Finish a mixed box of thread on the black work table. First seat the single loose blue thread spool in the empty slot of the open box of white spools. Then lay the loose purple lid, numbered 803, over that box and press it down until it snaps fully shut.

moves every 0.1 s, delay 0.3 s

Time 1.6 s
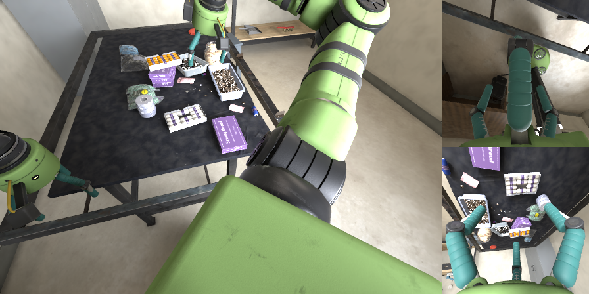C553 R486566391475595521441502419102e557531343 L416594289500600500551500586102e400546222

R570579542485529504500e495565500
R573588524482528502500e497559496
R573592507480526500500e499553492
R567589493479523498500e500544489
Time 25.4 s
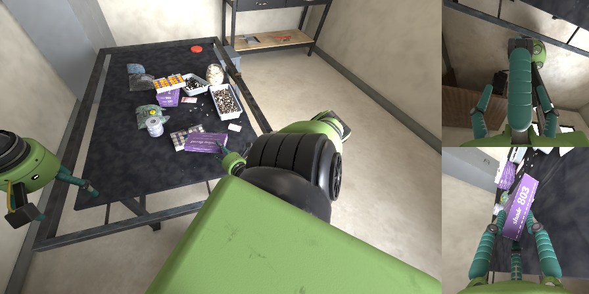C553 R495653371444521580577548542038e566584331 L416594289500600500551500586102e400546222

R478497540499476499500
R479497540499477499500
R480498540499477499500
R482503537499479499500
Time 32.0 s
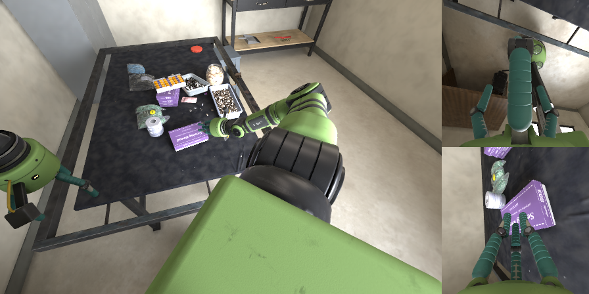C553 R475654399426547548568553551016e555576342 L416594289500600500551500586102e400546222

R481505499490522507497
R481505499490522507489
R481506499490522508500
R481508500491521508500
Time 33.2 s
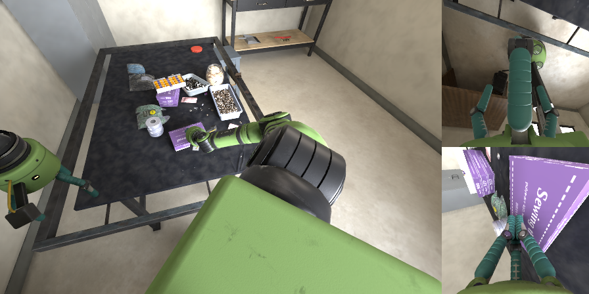C553 R458664401453550573566575490002e539595338 L416594289500600500551500586102e400546222

R500509500
hold
hold
R501491499499500499510
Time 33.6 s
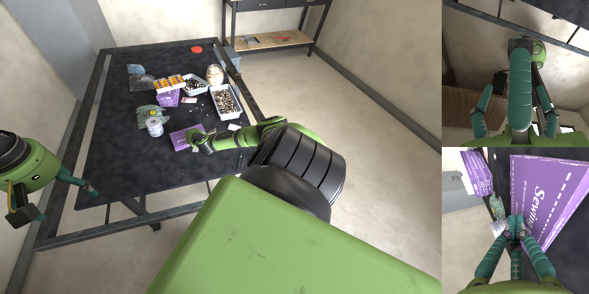C553 R458666401454550573565575490002e537598338 L416594289500600500551500586102e399546223

R503475495499500499540
R511462484499500500540
R520456472500499500540
R525456461500499500540
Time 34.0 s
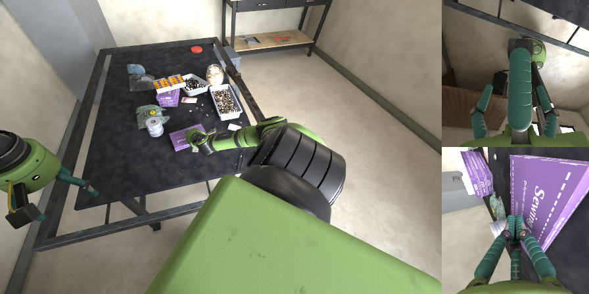C553 R458664400454550573565575490020e538596338 L416594289500600500551500586102e400546222

R525459460500499500535
R518472470
hold
hold
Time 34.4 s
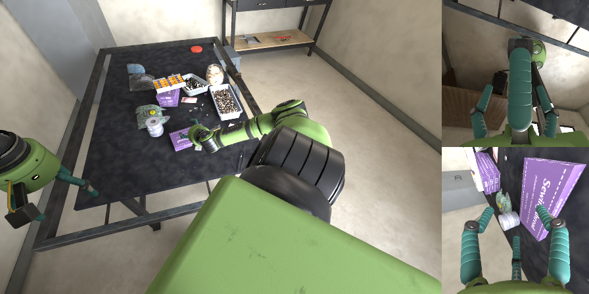C553 R464651392453550573565575490091e547586342 L416594289500600500551500586102e399546222

hold
hold
hold
hold
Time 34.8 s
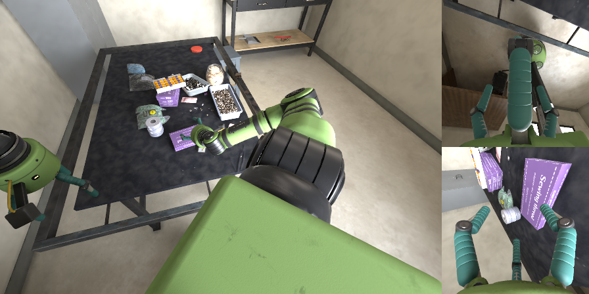C553 R467646386453550573565575490091e552579343 L416594289500600500551500586102e400546222

hold
R500500500
hold
hold
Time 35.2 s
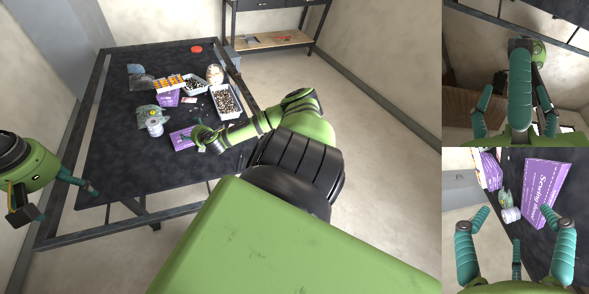C553 R467646386453550573565575490091e552579343 L416594289500600500551500586102e400546222

hold
hold
hold
hold
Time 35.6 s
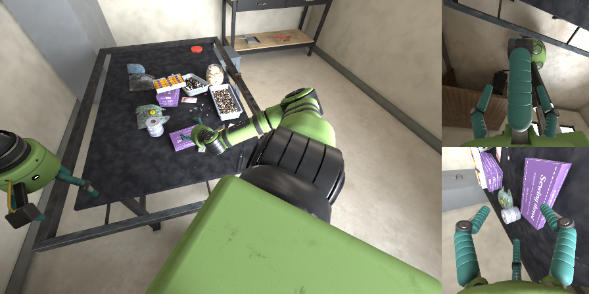C553 R467646386453550573565575490091e552579343 L416594289500600500551500586102e400546222

done
